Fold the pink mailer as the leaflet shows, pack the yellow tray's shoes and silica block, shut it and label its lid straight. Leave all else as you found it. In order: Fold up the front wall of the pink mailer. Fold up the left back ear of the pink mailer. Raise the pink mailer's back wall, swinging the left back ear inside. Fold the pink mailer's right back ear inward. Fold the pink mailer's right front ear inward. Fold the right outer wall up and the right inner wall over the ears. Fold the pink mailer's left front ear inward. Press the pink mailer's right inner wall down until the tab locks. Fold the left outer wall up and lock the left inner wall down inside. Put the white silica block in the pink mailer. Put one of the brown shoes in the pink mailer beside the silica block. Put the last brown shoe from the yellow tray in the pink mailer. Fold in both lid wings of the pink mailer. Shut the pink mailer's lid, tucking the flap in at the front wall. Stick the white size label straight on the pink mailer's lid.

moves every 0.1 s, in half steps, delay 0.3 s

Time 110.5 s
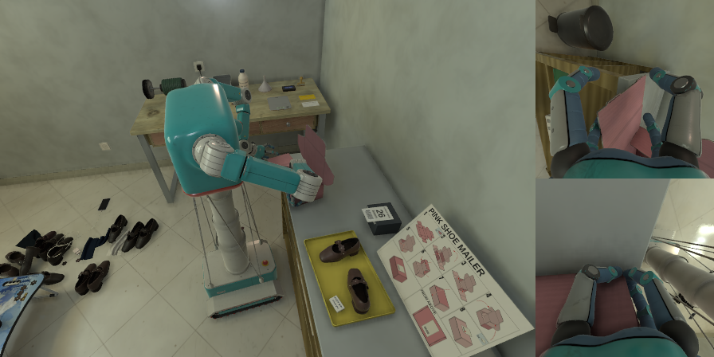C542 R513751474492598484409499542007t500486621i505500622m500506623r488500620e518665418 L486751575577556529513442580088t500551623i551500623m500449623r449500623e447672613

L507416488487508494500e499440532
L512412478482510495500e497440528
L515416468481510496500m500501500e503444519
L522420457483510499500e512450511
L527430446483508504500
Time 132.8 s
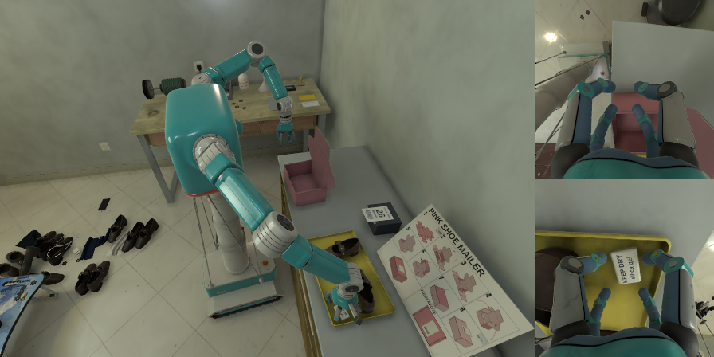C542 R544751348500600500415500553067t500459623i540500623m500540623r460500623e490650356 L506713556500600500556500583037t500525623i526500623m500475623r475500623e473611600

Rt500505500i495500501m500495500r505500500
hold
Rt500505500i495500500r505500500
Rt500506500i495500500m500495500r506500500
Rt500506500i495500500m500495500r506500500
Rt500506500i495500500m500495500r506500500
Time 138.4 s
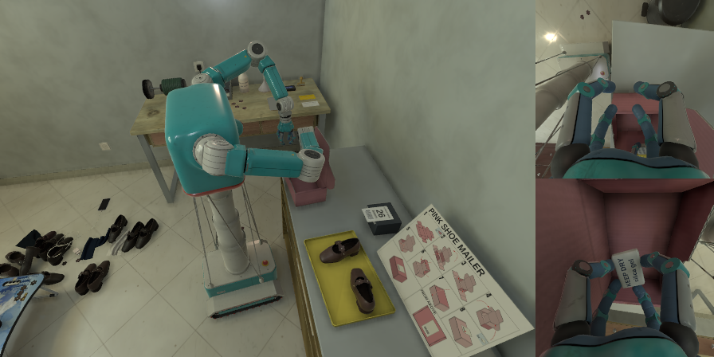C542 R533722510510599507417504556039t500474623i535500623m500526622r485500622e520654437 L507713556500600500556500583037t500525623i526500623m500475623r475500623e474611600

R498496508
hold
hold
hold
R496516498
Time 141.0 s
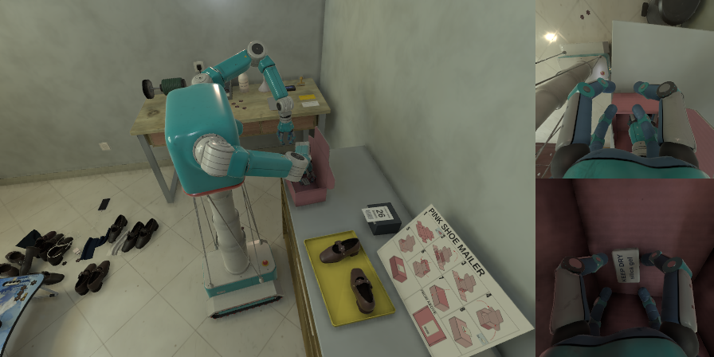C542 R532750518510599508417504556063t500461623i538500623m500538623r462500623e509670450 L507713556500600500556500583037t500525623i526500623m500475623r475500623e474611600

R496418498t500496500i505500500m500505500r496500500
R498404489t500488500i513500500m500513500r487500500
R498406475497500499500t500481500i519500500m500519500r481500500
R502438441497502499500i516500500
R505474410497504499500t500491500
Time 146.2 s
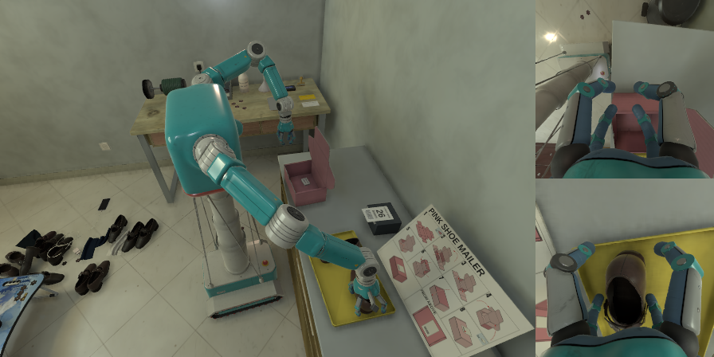C542 R567744350517598487430522568102t500442623i557500623m500557623r443500623e499650363 L507713556500600500556500583037t500525623i526500623m500475623r475500623e473611600

Ri495500500m500496500r505500500
Ri495500500m500495500r505500500
Ri495500500r505500500
Rt500501500i495500500m500495500r505500500
Rt500502500i495500500m500495500r505500500
Rt500503500i495500500m500501500r505500500
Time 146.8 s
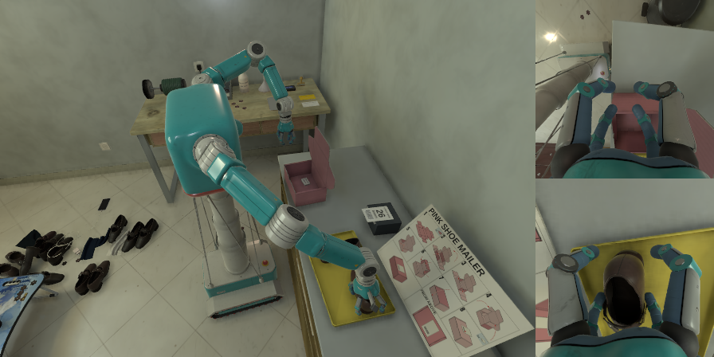C542 R567744350517598487430522568090t500448623i551500623m500552623r449500623e499650363 L506713556500600500556500583037t500525623i526500623m500475623r475500623e473611600

Rt500504500i495500500m500501500r505500500
Ri495500500r505500500
Rt500503500i495500500r505500500
Rt500503500i495500500r505500500
Rt500504500i495500500m500499500r505500500
Rt500504500i495500500m500499500r505500500
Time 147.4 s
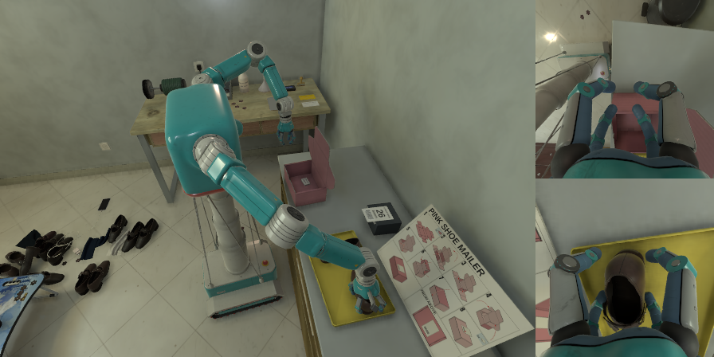C542 R567744350517598487430522568087t500452623i543500623m500552623r454500623e499650363 L506713556500600500556500583037t500525623i526500623m500475623r475500623e473611600

Rt500505500i495500500m500499500r505500500
Rt500505500i501500500r505500500
Rt500505500i501500500r505500500
Rt500505500r505500500
Rt500505500m500499500r505500500
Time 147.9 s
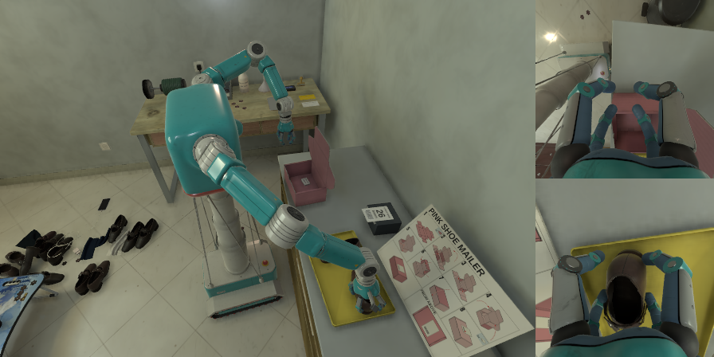C542 R567744350517598487430522568081t500459623i538500623m500553623r458500623e499650363 L506713556500600500556500583037t500525623i526500623m500475623r475500623e473611600

Rt500505500r500500499
Rt500505500r499500500
Rt500505500m500499500
Rt500505500
Rt500501500r501500500
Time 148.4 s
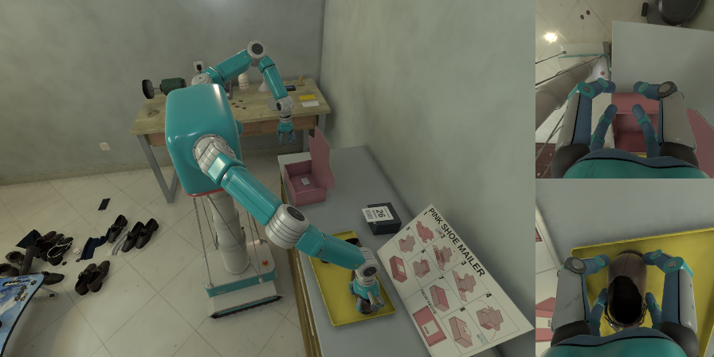C542 R567744350517598487430522568074t500466623i539500623m500553623r459500623e499650363 L506713556500600500556500583037t500525623i526500623m500475623r475500623e473611600

Rt500506498i490500498m500488500r510500498
Rt500512496i481500496m500478499r520500496
Rt500516493i475500492m500471496r525500493
Rt500515494i477500493m500473497
Rr521500494
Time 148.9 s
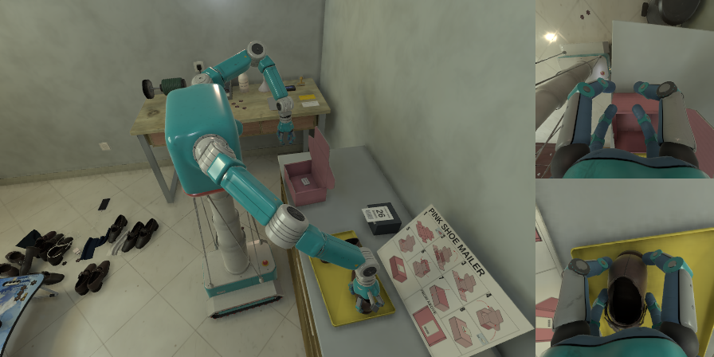C542 R567744350517598487430522568069t500470623i538500623m500552623r460500623e499650363 L506713556500600500556500583037t500525623i526500623m500475623r475500623e473611600

Rm500476497
Rm500479497r519500495
hold
hold
R500476500
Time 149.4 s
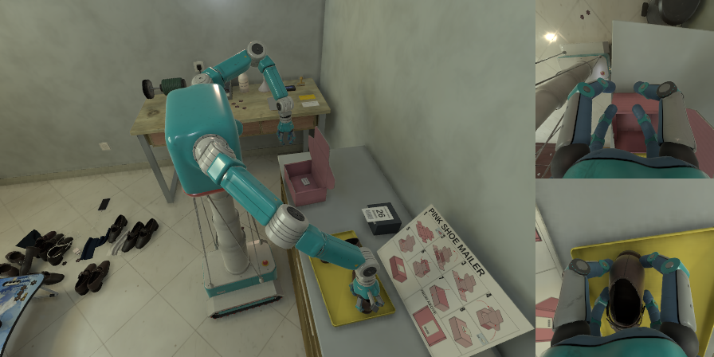C542 R567744350517598487430522568059t500472622i533500622m500545623r465500622e499650363 L506713556500600500556500583037t500525623i526500623m500475623r475500623e473611600

R500450500
R500422500
R496408508
R487416535i482499494r517499495
R479436569500498500500i482499494r517499495
R473462593i482498494r517498495
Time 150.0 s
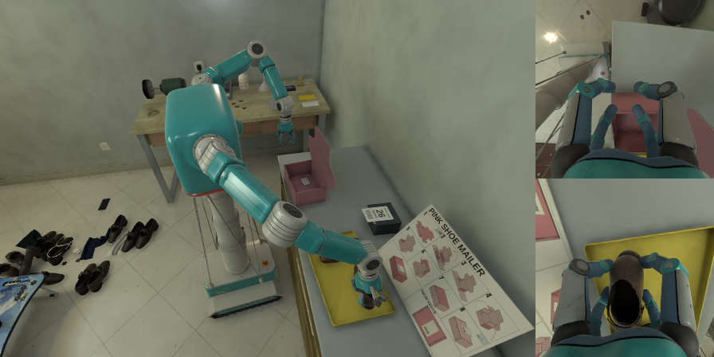C542 R567730351517598486430522568059t500472622i533500622m500545623r465500622e496640359 L506713556500600500556500583037t500525623i526500623m500475623r475500623e473611600

R469480602503498501500i482498494r517498495e501476502 Le500498500
R467490606503498501500i482498494r517498495
R468490608501498502500i482498494r517498495
R466492609501498502500i482498494r517498495
R468490608503496501500i482497494m501482497r517497495
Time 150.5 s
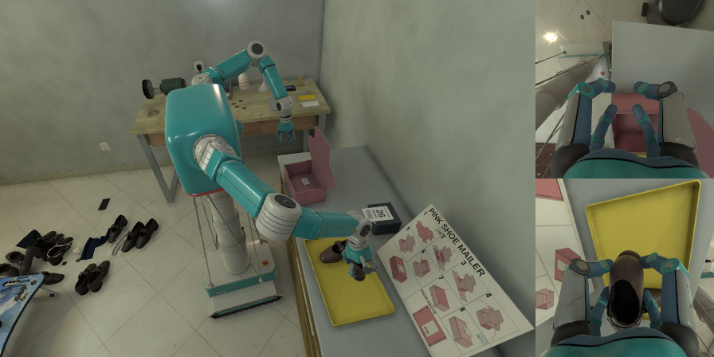C542 R560721374518598487429522567059t500472622i533500622m500545623r465500622e494631357 L506713556500600500556500583037t500525623i526500623m500475623r475500623e474611600

R468490608i482497494m501482497r517497495
R467490606i482497494m501482497r517497495
R467490606500498500500i482497494m501482497r517497495e538510535
R468490608i482497494m501482497r517497495
R467490606501498502500t500512496i482496494m501482497r517496495
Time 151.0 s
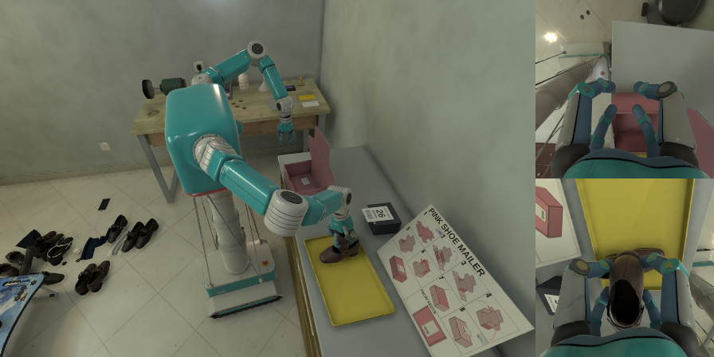C542 R552719403518598488427521566059t500472622i533500622m500545623r465500622e500633362 L506713556500600500556500583037t500525623i526500623m500475623r475500623e474611600

R467490606503496501500i482496494m501482497r517496495
R467492606i482496494m501482497r517496495
R468492608i482496494m501482497r517496495
R472492610501498502500i482496494m501482497r517496495
R476492609i482496494m501482497r517496495
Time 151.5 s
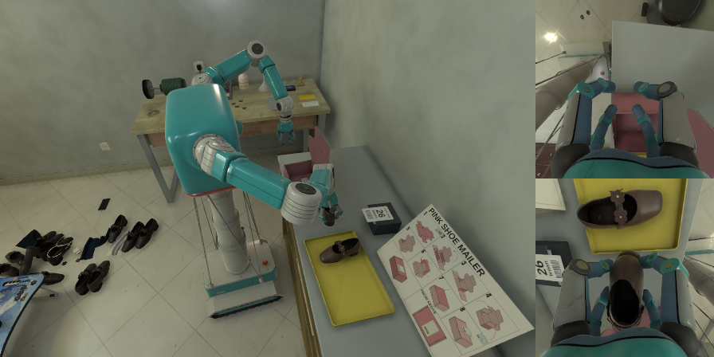C542 R544717432518598490426521564059t500472622i533500622m500545623r465500622e511638375 L506713556500600500556500583037t500525623i526500623m500475623r475500623e474611600

R481494609502498499500i482495494m501483497r517495495
R485494611502496499500i482495494m501483497r517495495e532516599
R489496610i482495494m501483497r517495495
R494498610i482495494m501483497r517495495
R495500609503498501500t500513496i482495494m501483497r517495495
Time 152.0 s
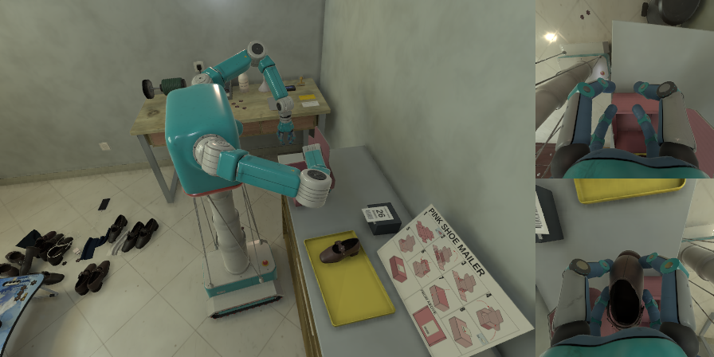C542 R539716462518598491424520562059t500472622i533500622m500544623r465500622e521644398 L507713556500600500556500583037t500525623i526500623m500475623r475500623e474611600

R496498603i482495494m501483497r517495495
R496498584502498499500t500513495i482495494m501483497r517495495
R498496559500498500500i482495494m501484497r517495495
R498498530i482495494m501484497r517495495
R498498508i482495494m501484497r517494495
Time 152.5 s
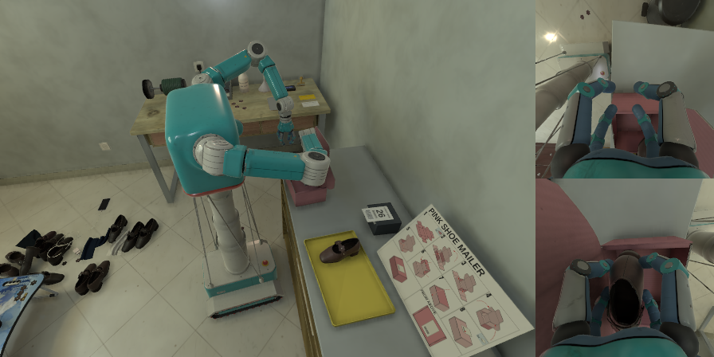C542 R538717490518598492423519561059t500472622i533500622m500544623r465500622e524648424 L507713556500600500556500583037t500525623i526500623m500475623r475500623e474611600

Ri482495494m501484497r517494495
Ri482494494m501484497r517494495
Ri482494494m501484497r517494495
Ri482494494m501484497r517494495
R498506497i482494494m501484497r517494495
R500522493t500513495i481494494m501484497r517494495
R500542493i481494494m501484497r517494495
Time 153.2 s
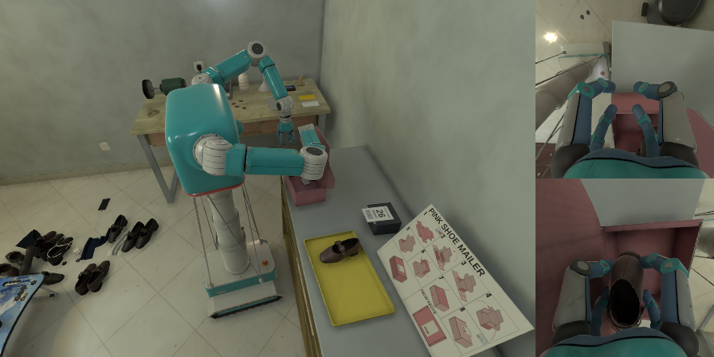C542 R538717494518598492423519561059t500473622i533500622m500545623r466500622e523649428 L507713556500600500556500583037t500525623i526500623m500475623r475500623e474611600

R498558497i481494494m501484497r517494495
R497566499i482494494m501485497r516494495
R497570499i482494494m501485497r516494495
R497562499i482494494m501485497r516494495
R497548499i482494494m501485498r516494496
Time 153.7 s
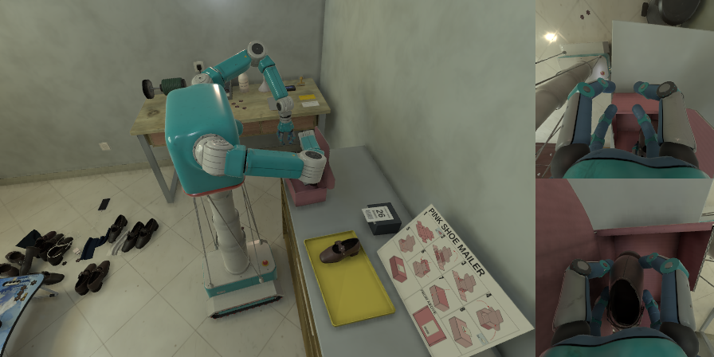C542 R538728493518598492423519561059t500473622i533500622m500545623r466500622e521656429 L507713556500600500556500583037t500525623i526500623m500475623r475500623e474611600

R498536501i481494494m501485498r516493496
R498528501i481493494m501485498r516493496
R497520499t500507498i490497498m501492499r508497498
Rt500501500i500500501m500499500r501500500
Rt500499500i501500500m500501500r499500500
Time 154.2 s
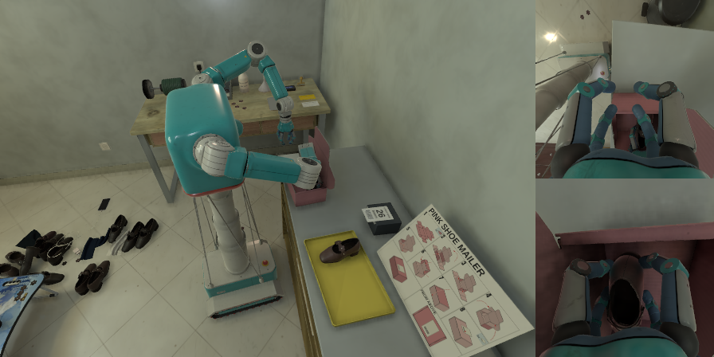C542 R538742493518598492423519561059t500473622i533500622m500545623r466500622e518663432 L507713556500600500556500583037t500525623i526500623m500475623r475500623e474611600

Rt500498499i502500499m500502500r497500500
Rt500497499i503500499m500503500r497500500
Rt500487500i508500500m500507500r492500500
Rt500478500i515500500m500515500r484500500
R500498500t500483501i512500501r484500501
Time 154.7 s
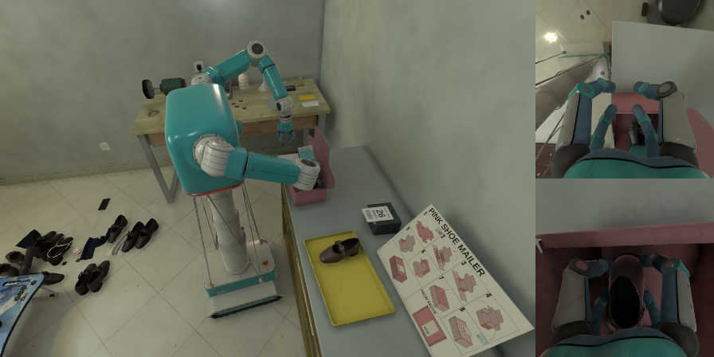C542 R538744493518598492423519561064t500470622i536500623m500548622r463500622e518664431 L507713556500600500556500583037t500525623i526500623m500475623r475500623e474611600

Rm500506500r492500500
Rm500498500r496500500
Rm500494501
Rm500493501r499500500
Rm500492500
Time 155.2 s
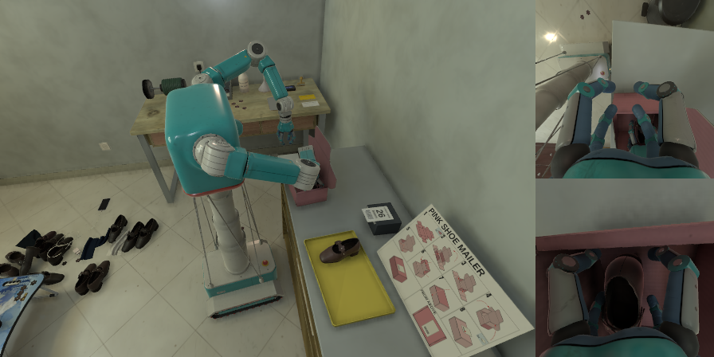C542 R538744493518598492423519561097t500450623i549500623m500561623r449500623e518664432 L506713556500600500556500583037t500525623i526500623m500475623r475500623e474611600

hold
hold
Rm500498500r500500501
R499488498r501500500
R498472494e511480491
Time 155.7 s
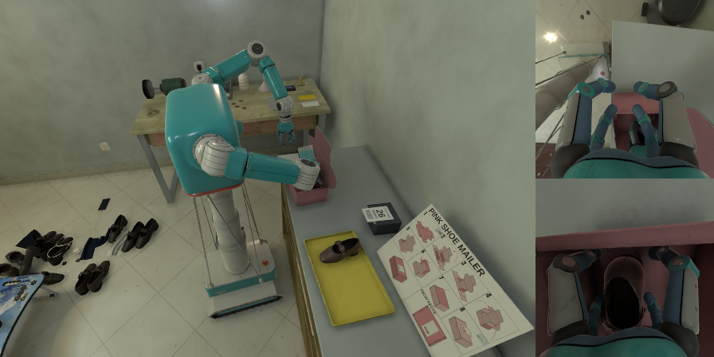C542 R538744493518598492423519561087t500450623i549500623m500551623r449500623e518664432 L507713556500600500556500583037t500525623i526500623m500475623r475500623e474611600

R498450494
R498430497
R497422485500498500500t500492500i508500500m500508500r492500500
R497428459
R498448432497498499500
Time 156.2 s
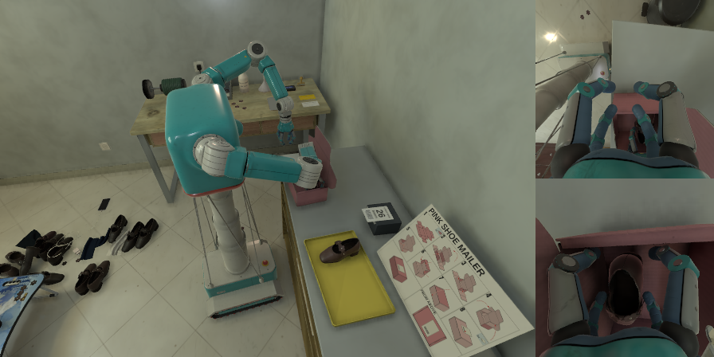C542 R538735492518598492423519561087t500450623i549500623m500550623r450500623e520658429 L507713556500600500556500583037t500525623i526500623m500475623r475500623e474611600

R498474410497496499500
R500490399498496501500r499500500
R501496394497496502500
R507498395497496502500
R514502397497496499500e481474414
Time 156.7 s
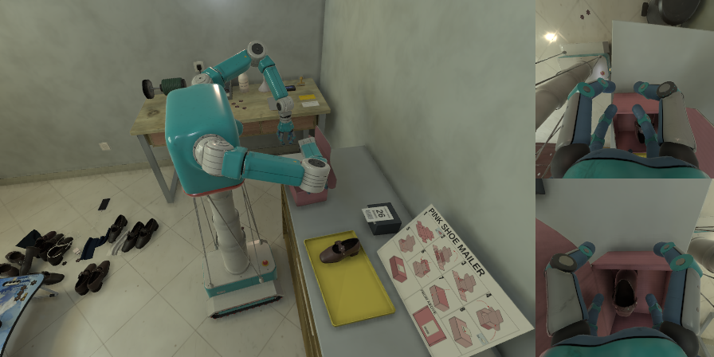C542 R538724473519598491421520558102t500442623i557500623m500558623r442500623e523650410 L507713556500600500556500583037t500525623i526500623m500475623r475500623e474611600

R524504398497496499500
R534504403497496502500
R542508405497496502500
R550510409497496499500
R554510411497496499500
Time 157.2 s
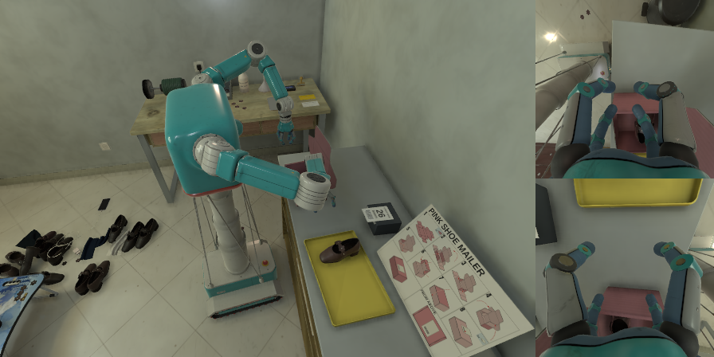C542 R543725446518598489419521555102t500442623i557500623m500558623r442500623e517644387 L506713556500600500556500583037t500525623i526500623m500475623r475500623e474611600

R554510411
R553508414497498499500
R555508416497496499500
R545508427497496499500
R535506444
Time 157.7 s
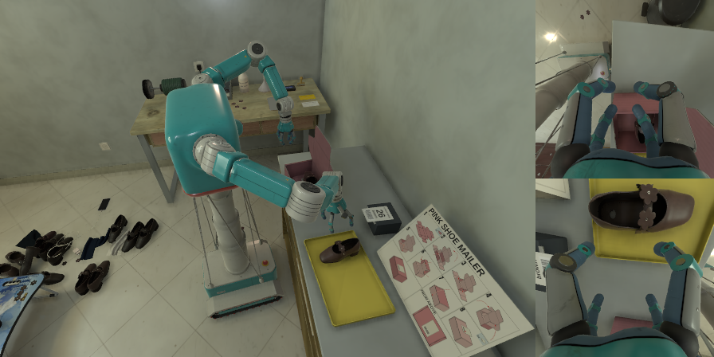C542 R557728422518598488417521552102t500442623i557500623m500558623r442500623e512641376 L506713556500600500556500583037t500525623i526500623m500475623r475500623e474611600

R522502464
hold
hold
hold
hold
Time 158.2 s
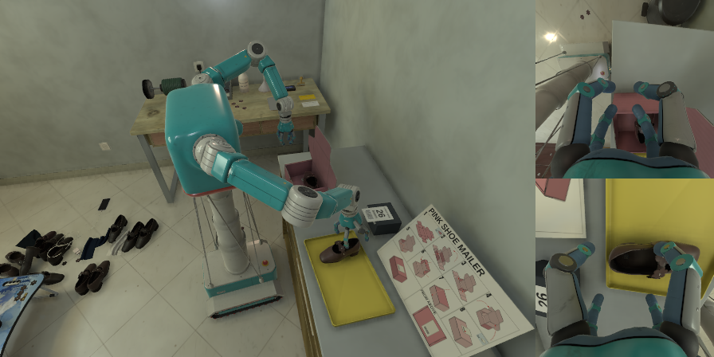C542 R565730408518598487416522550102t500442623i557500623m500558623r442500623e510642374 L507713556500600500556500583037t500525623i526500623m500475623r475500623e474611600

R496516498 L508500480t500497500i496500500m500503500r503500500
R493534497500502500500 L520504458501500497500t500496500i495500500m500504500r504500500
R498546494500504500500 L532510433
R504544492 L540512416501498497500t500496500i495500500m500504500r504500500
R506538494e507520517 L544514406t500496500i495500500m500504500r504500500e545528420
R504528495 L546514402501498497500t500496500i495500500m500504500r504500500e542528412
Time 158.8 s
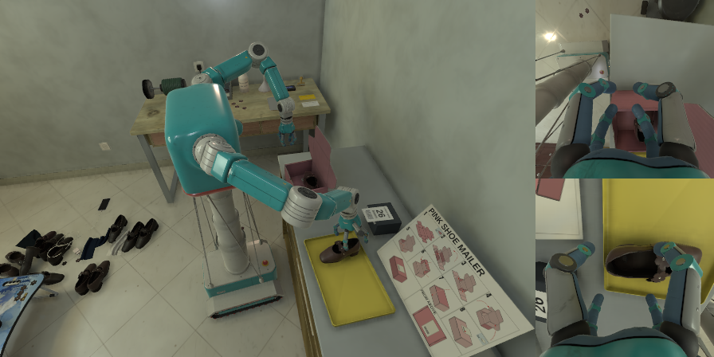C542 R565735408518598487417522551102t500442623i557500623m500558623r442500623e510646375 L510714550501600501556499583032t500523623i523500623m500477623r477500623e478614594

R502514499 L547514401t500496500i495500500m500504500r504500500e535534412
L546514402499500496500t500496500i495500500m500504500r504500500e529542414
R499498498500500500500 L547514404499500496500t500496500i495500500m500504500r504500500e522542411
L545518405t500496500i495500500m500504500r504500500
L544532414501498497500t500496500i495500500m500505500r504500500
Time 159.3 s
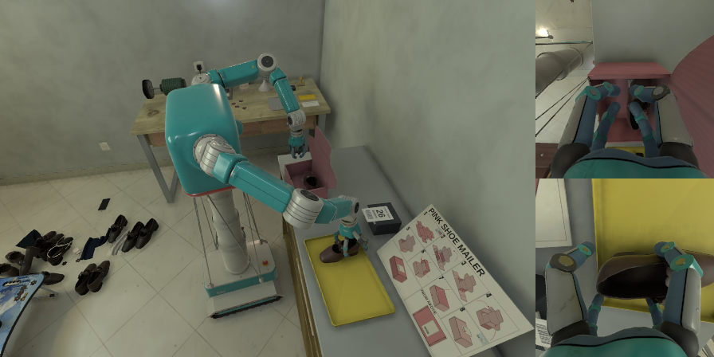C542 R566743407517598486417522551102t500442623i557500623m500558623r442500623e511649377 L524719522503600501555498584020t500517623i516500623m500483623r483500623e489623571

L541546425t500496500i495500500m500505500r504500500
R498496501 L532546447501500497500t500496500i494500500m500505500r505500500
L521538467t500496500i494500500m500505500r505500500
L512520485t500496500i494500499m500505500r505500500
L504506495t500496500i495500499m500505500r505500500
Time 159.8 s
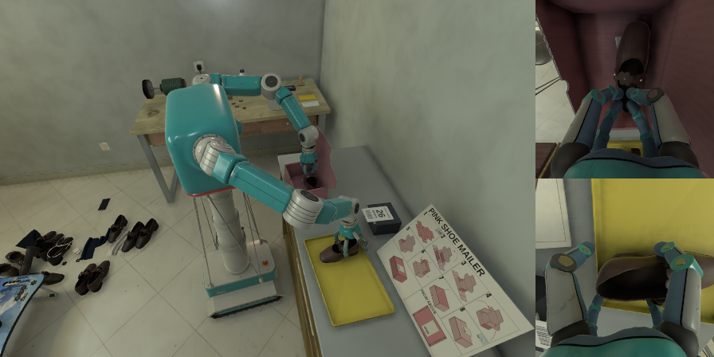C542 R566743407517598486417522551102t500442623i557500623m500558623r442500623e511649377 L535729501504600501554497584008t500511623i509500624m500489623r488500623e490640548

Lt500495500m500506500r505500500
Lt500495500m500506499r506500500
Lt500496498i492500496m500507496r506500497
Lt500494496i490500495m500510495r509500495
L498496501t500493496r509500495
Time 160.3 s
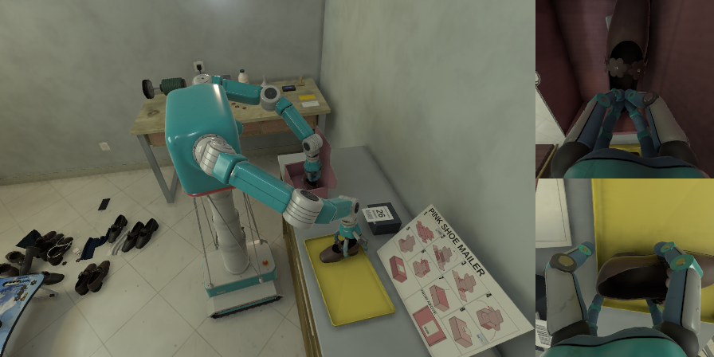C542 R566743407517598486417522551102t500442623i557500623m500558623r442500623e511649377 L536732499505600501554496584002t500508625i507500625m500492625r492500625e489644544

L497496502
Lt500494497
hold
Lr508500496
Li491500496
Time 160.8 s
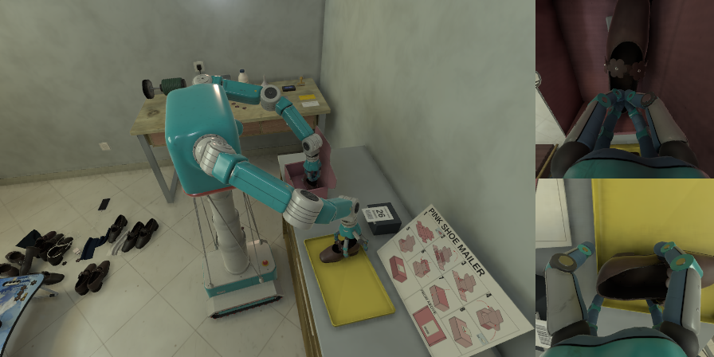C542 R566743407517598486417522551102t500442623i557500623m500558623r442500623e511649377 L536732499505600501554496584001t500507624i506500625m500493625r493500624e489643545

Rt500506500i496500500m500494500r505500500 L499506496501500497500
L503520491502500492500m500509495
Ri496500500 L502534489502500489500t500495497i492500495
Ri496500500m500494500r505500500 L500540493m500508495
Ri496500500m500494500r505500500 L503534498501500494500r507500496
Rt500501500i501500500r505500500 L511518502501500490500i492500496e495522496
Rt500502500i501500500m500494500r505500500 L515514504503500486500i492500496m500507496e497520502
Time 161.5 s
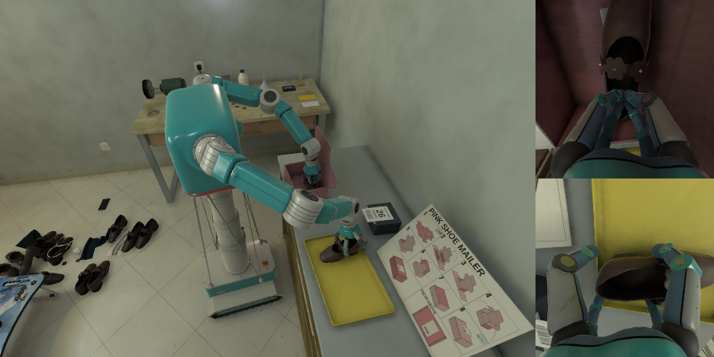C542 R566743407517598486417522551090t500448623i553500623m500552623r448500623e511649377 L537739497511599502554492584000t500507624i507500624m500494624r494500624e488648541

Rt500503500r505500500 L519510507504500485500t500495497e497514502
Rt500504500m500494500r505500500 L513496506506500487500i492500496m500506496r505500497e501502504
Ri499500500r505500500 L502476503e507480510
Rt500503500i499500500m500495500r505500500 L491456504501500502500t500498498i495500497m500504497r503500498
Ri499500500m500495500r505500500 L479442509498500508500t500506499i505500499m500495499r494500499
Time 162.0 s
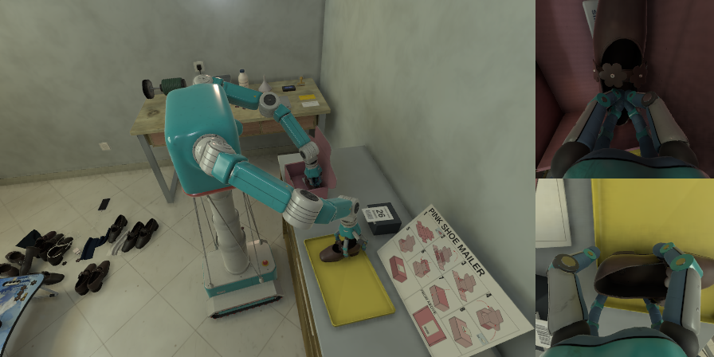C542 R566743407517598486417522551084t500451623i556500623m500548623r454500623e511649378 L541740498521598504553485584001t500508624i507500624m500493624r494500623e487650542

Rt500503500i499500500m500495500r505500500 L467432522497500514500t500516500i517500500m500484500r483500500
Rt500504500i499500500m500495500r505500500 L454426540497500517500t500518500i520500500m500481500r481500500
Rt500504500m500495500r505500500 L446436560497500517500i516500500m500484500e504438586
Rt500499500m500495500r505500500 L444456578497500514500t500506500m500491500e495446594
Rt500499500m500499500r505500500e500500500 L451474578498500508500m500497500r497500500e490462583
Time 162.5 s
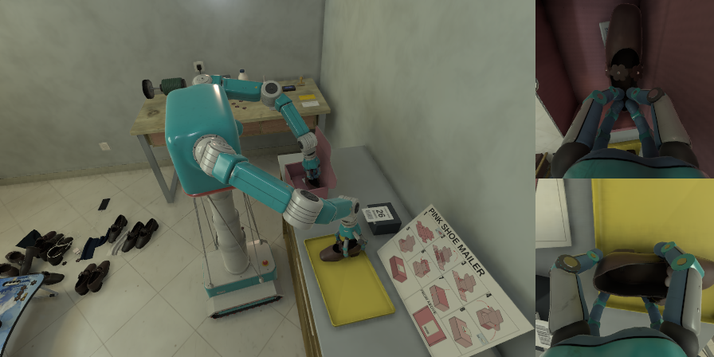C542 R566743407517598486417522551076t500455623i557500623m500544623r461500623e511649377 L533723505512599503554491584030t500523623i520500624m500479623r480500623e491637554

Rr505500500 L462484561499500506500e489476563
Rm500501500r505500500 L477488537501500504500t500499500
Rr505500500 L489494517m500501500
Rr505500500 Li499500500
Rr505500500 Lr501500500
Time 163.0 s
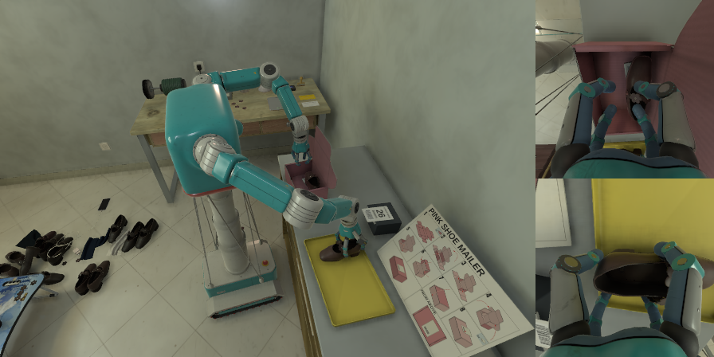C542 R566743407517598486417522551077t500454623i557500623m500544623r467500623e511649378 L523718520506600501554496584039t500526623i526500624m500474623r474500623e489627573

Rr505500500 Lm500501500
Rt500501500m500499500r502500500
Rt500507499i488500501m500489499r510500496
Rt500515498i477500500m500479496r518500492
Rt500518496i471500497m500474493r523500489
